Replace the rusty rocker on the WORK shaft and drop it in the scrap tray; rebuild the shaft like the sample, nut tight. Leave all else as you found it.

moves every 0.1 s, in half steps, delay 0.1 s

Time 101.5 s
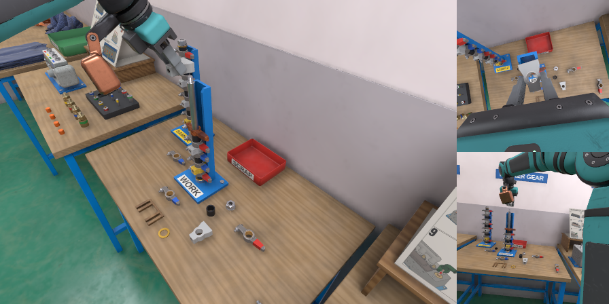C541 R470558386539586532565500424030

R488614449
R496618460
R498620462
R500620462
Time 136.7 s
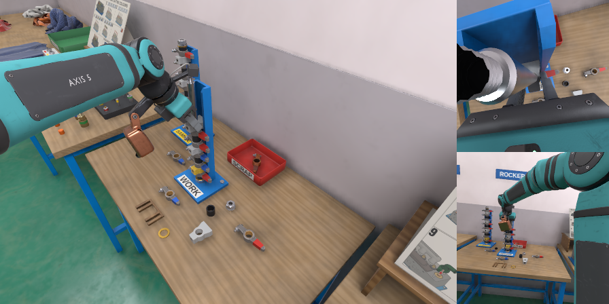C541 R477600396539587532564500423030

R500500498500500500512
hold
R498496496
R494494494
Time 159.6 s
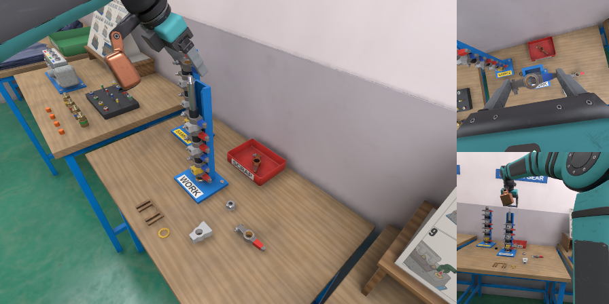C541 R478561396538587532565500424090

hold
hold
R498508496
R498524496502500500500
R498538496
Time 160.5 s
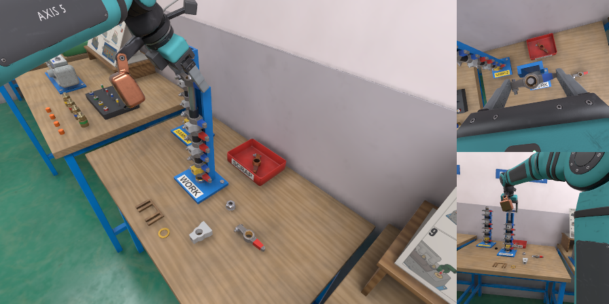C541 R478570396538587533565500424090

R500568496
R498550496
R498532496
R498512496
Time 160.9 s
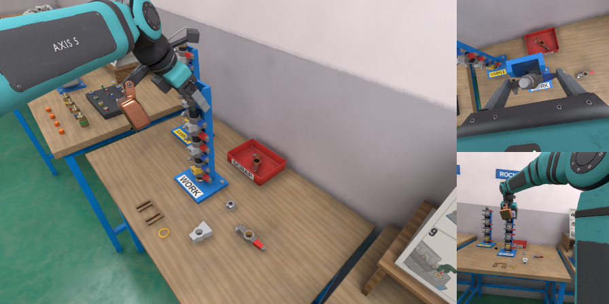C541 R478583396538586533565500424090

hold
hold
hold
R498496496500500500514
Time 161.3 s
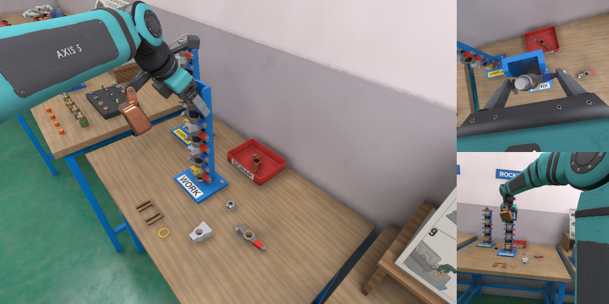C541 R478585396538587533565500424090

R498496496500500500513
hold
hold
R490490490
R469478473
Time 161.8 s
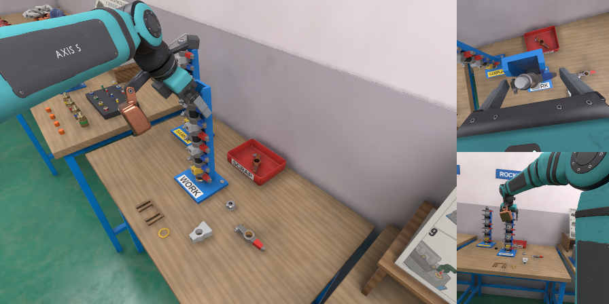C541 R478585396538587532565500424103

R446478448
R427494425
R437530413500500500497
R471566415500500500497
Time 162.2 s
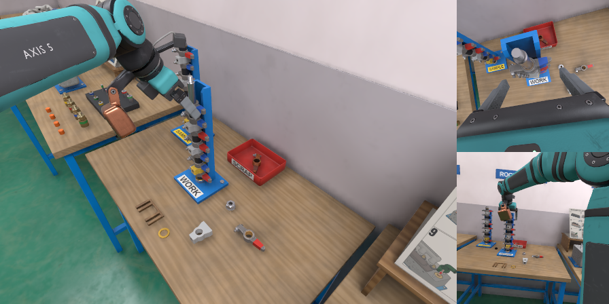C541 R470583389538586533565500424103

R505596420500500500491
R525608425
R527608425498500500489
R529606425
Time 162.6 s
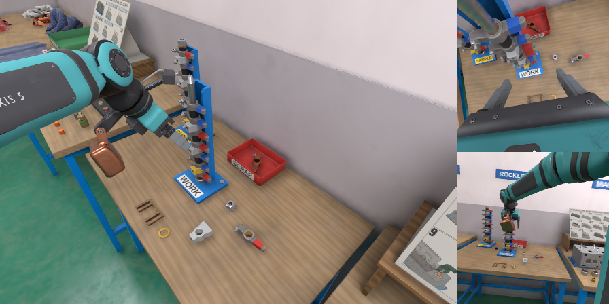C541 R468598374539586533565500424092

R527606425498500502490
R529608425500500502500
R529608425500500500489
R529608425
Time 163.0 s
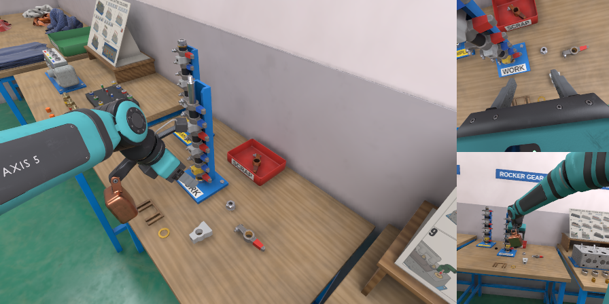C541 R474620359538586533565500424061

R525604431500500500490
R522600439
R516586455500500500493
R509566474
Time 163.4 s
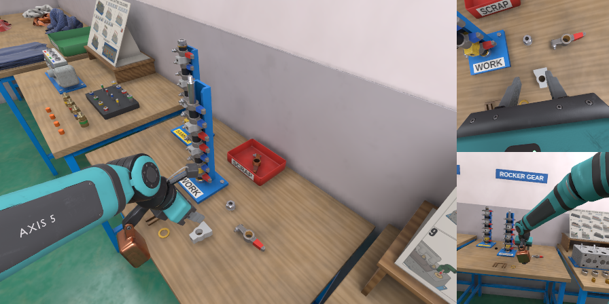C541 R478638349538586533565500424050

R502540488
hold
hold
hold
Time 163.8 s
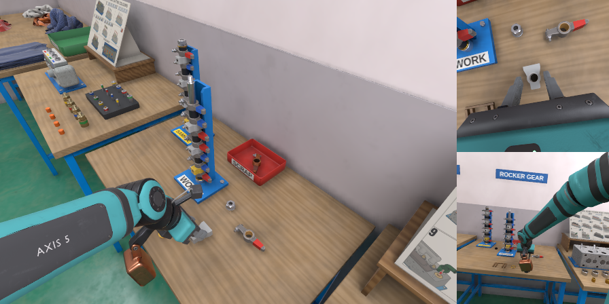C541 R480647345538586533565500424043

R500514500
R500532500
R500542500498500502500
R500536498
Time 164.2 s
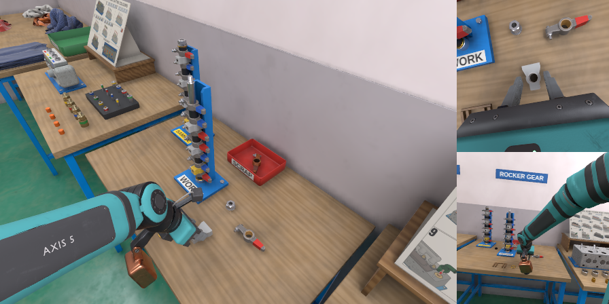C541 R480652346538587532565500424043

R500524498
R498514498
hold
hold
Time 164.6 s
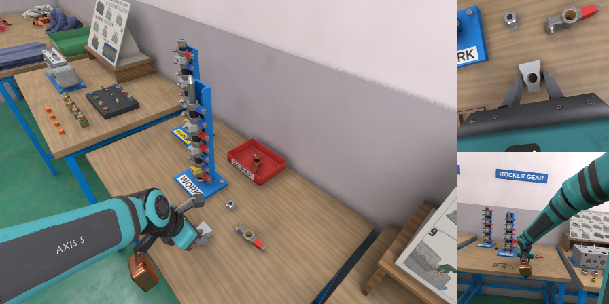C541 R480656346538587532565500424043

R500498498
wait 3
R500496498500500500460
R500496498500500500460
R500498498502500500467
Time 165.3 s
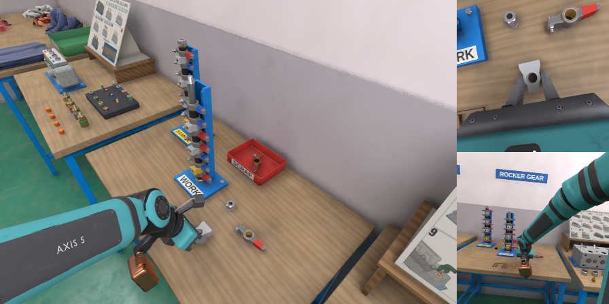C541 R480656346538587532565500424031

hold
R498492498
R498470498
R500440498500502498500
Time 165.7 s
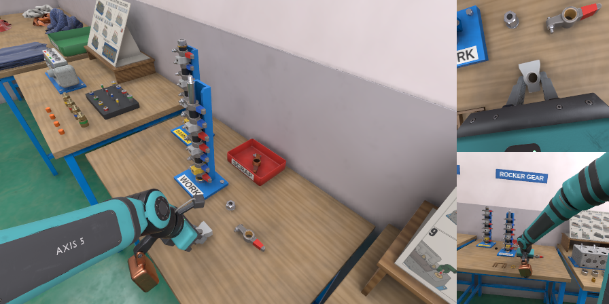C541 R480655346538587532565500424030

R502406502
R504386506
R506374512
R505372514
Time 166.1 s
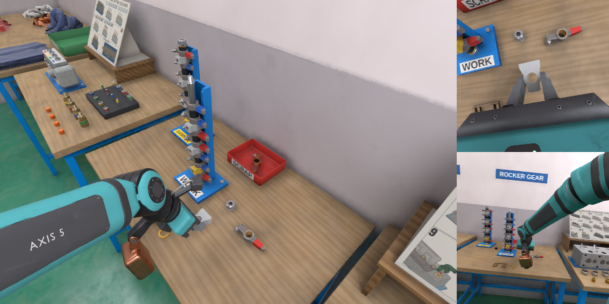C541 R480636347538587532564500423030

R507370516
R507370516
R507370516
R507370516
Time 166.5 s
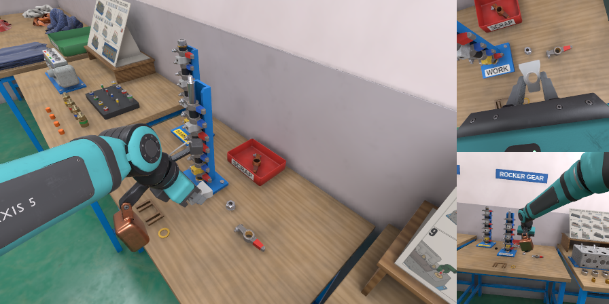C541 R481616350538587532564500423030

R507372516500500500500
R507372518
R503376528
R500380540
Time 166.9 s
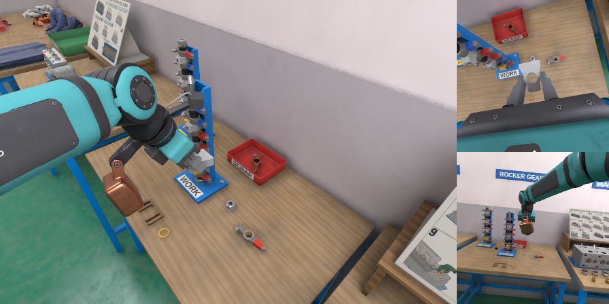C541 R483593353538587532564500423030

R496390560
R491400576
R486414594
R484426601
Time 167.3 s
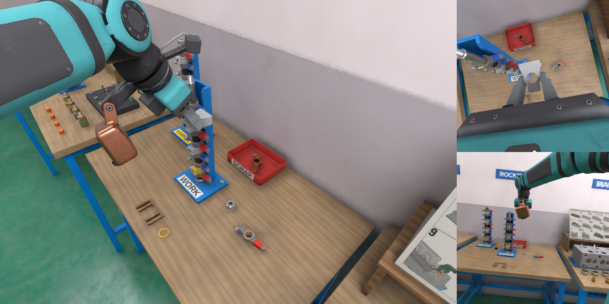C541 R481571367538587531564500423030

R482434607
R480438607
R480444603
R482456593
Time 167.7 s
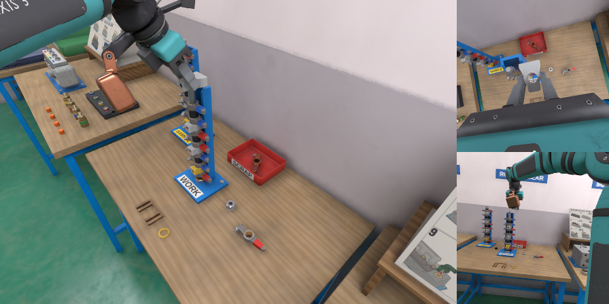C541 R478560386538587531564499423030

R487484566
R493510536
R498518510
hold
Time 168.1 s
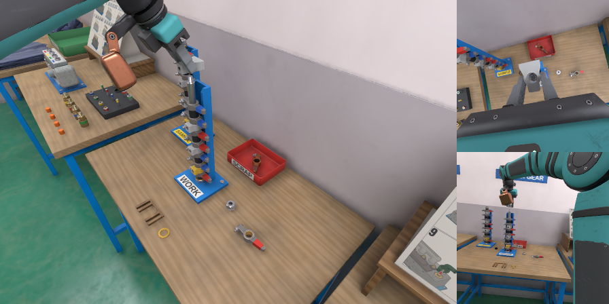C541 R476560396538587532564500423030

hold
hold
R500510496
R500524496
R500536496
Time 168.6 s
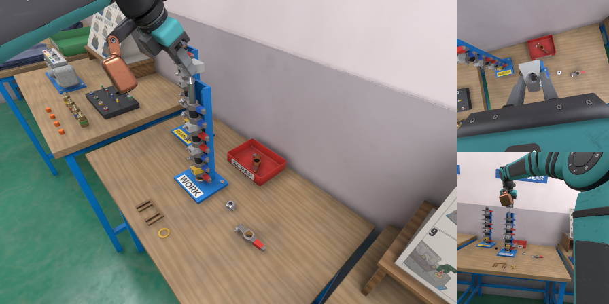C541 R476561396538587532564500423030

R500540496
R500544496
R498546496
R498550496
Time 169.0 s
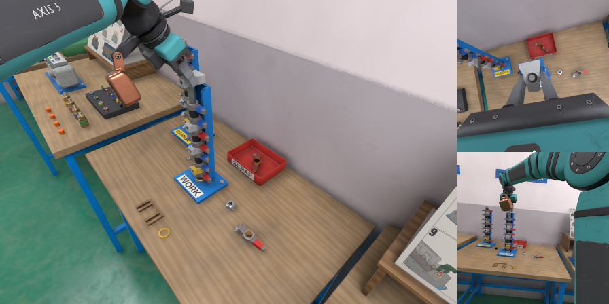C541 R477570396538587532564500423030

R498552496
R500542496
R500528496
R498510496
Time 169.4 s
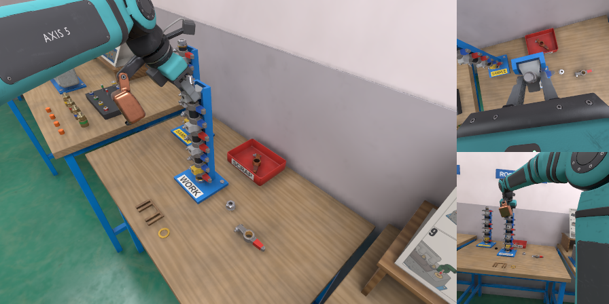C541 R477579396538587532564500423030

hold
R498498496
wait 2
R500498496500500502515
R500498496500500502512
hold
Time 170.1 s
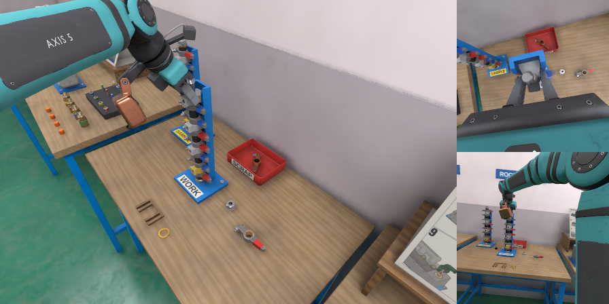C541 R477580396538587532564500423030

hold
hold
hold
R498498498
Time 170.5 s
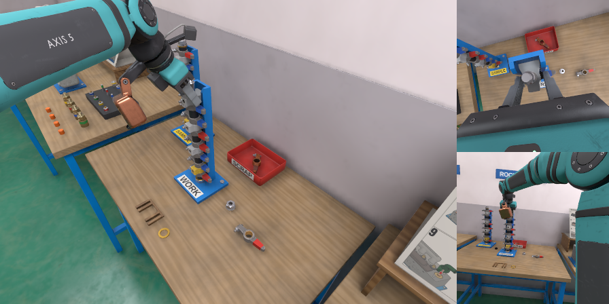C541 R477580396538587532564500423042

hold
R488490490
R471478473
R450476450
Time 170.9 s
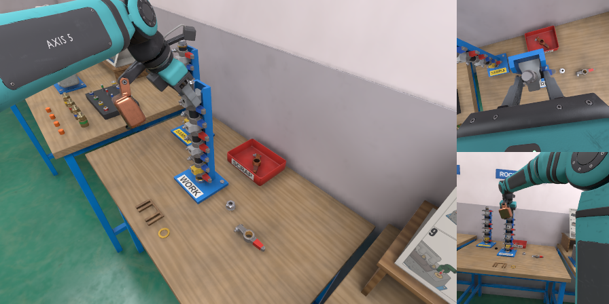C541 R476580395538587532564500423042

R431490429
R449520418500500500510
R493552418
R539576426500498500508
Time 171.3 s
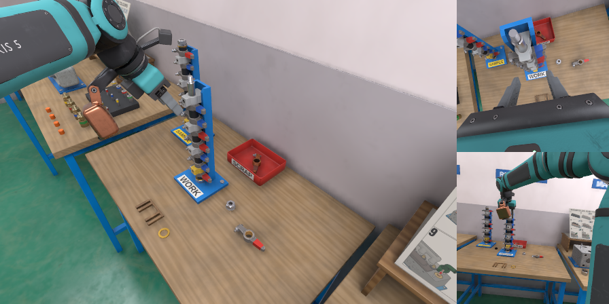C541 R466582381538587532564500423052

R565586433
R571586437500500500509
R573586439498500500500
R572586441498500500509
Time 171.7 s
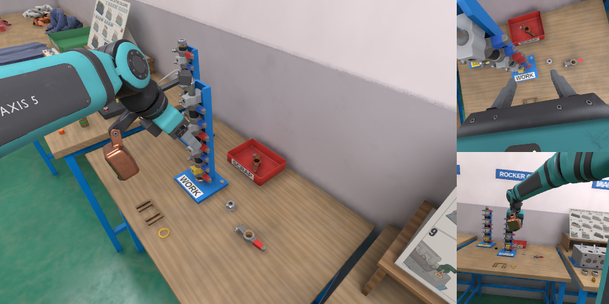C541 R477596371538587533565500424070

R574584443
R576586445500500500508
R576586445
R574588445500500500509
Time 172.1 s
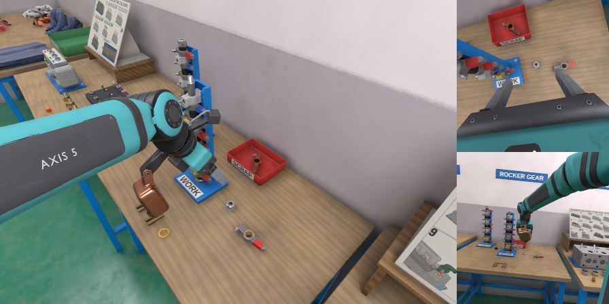C541 R493614360537587532565500424087

R574586443
R574586445500500498508
R576586445
R570586449500500498506
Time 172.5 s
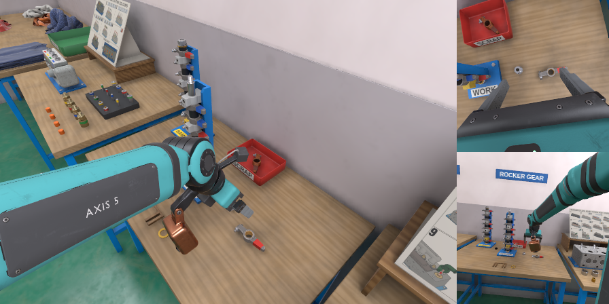C541 R506631350538587533566500425104

R560584454500500500500
R541574468
R523556483
R506534492
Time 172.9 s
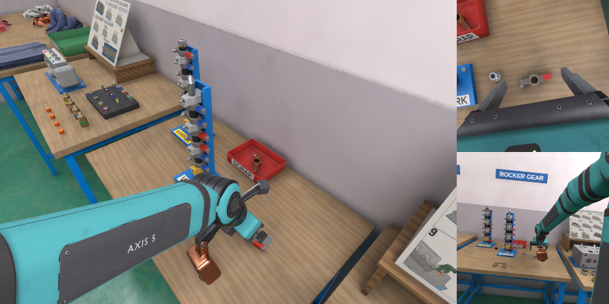C541 R515644344537587533566500425110

R500516498
hold
hold
R498496498
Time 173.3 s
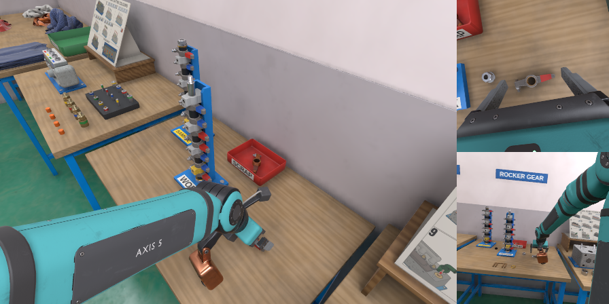C541 R516648344538587533566500425110

hold
hold
R500516498
R498532500
R498542500
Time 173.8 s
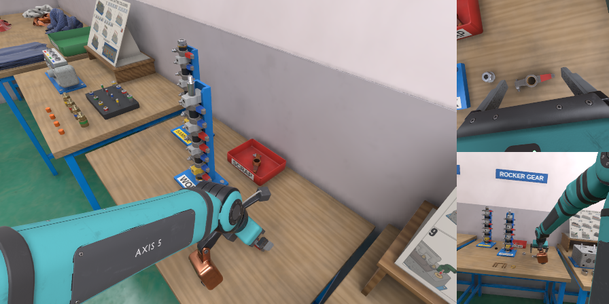C541 R515649344538587533566500425110

R498534500
R500522498
R500514498
hold
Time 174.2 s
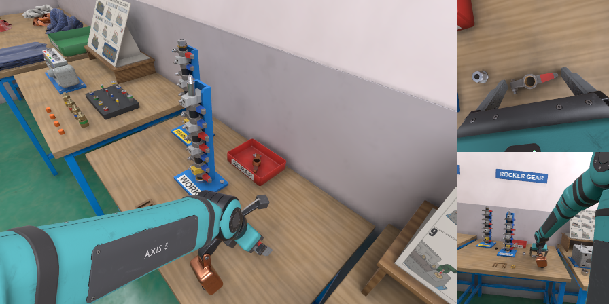C541 R515655344538587533566500425110

R498500498
hold
hold
hold
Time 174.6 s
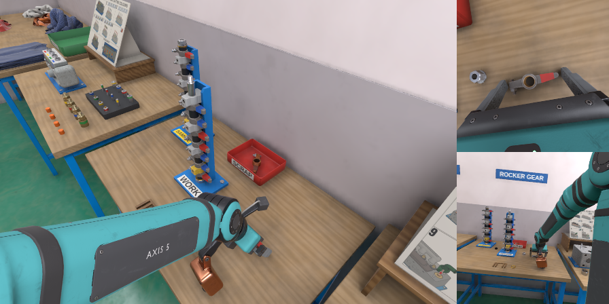C541 R515656344538587533566500425110

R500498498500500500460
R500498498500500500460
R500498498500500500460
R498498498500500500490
